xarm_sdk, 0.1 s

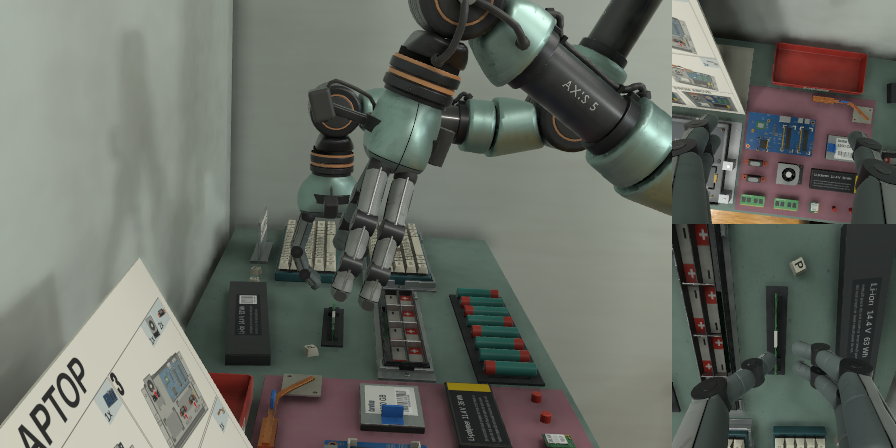R 533 -206 876, 0 1 -100, 100 1 0, 16, tips 0 -17 145, 12 16 147, -12 16 147. L 541 235 1038, 31 1 -95, 0 -100 -1, 126, tips 0 75 145, 12 -74 147, -12 -74 147. Base. Camera 604 933 1255, -7 -96 -26, -100 6 5
right.set_servo_cartesian([532.7, -205.7, 876.3, -179.8, -0.5, 90.3])
right.set_gripper_position(107)
right.move_thumb(0.0, -16.8, 145.3)
right.move_index(11.5, 16.3, 147.1)
right.move_middle(-11.5, 16.0, 147.0)
left.set_servo_cartesian([540.8, 235.0, 1038.5, -179.7, -18.1, -0.1])
left.set_gripper_position(850)
left.move_thumb(0.0, 75.2, 145.4)
left.move_index(11.5, -74.1, 146.5)
left.move_middle(-11.5, -74.1, 146.5)
base.move(0.0, 0.0, 0.0)

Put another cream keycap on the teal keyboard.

right.set_servo_cartesian([532.7, -204.1, 876.5, -179.8, -0.3, 90.3])
right.set_gripper_position(108)
right.move_thumb(0.0, -16.8, 145.2)
right.move_index(11.5, 16.4, 146.2)
right.move_middle(-11.5, 15.2, 146.6)
left.set_servo_cartesian([540.7, 236.6, 1038.0, -179.8, -18.1, 0.0])
base.move(0.0, 8.1, 4.2)
